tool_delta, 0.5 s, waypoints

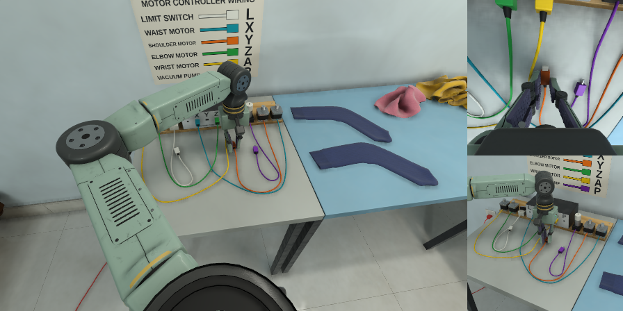R 0 552 534, 0 100 0, 97 0 23, 15. Camera 584, 0 75 66, 100 0 0

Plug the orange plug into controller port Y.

R542457431500499506485
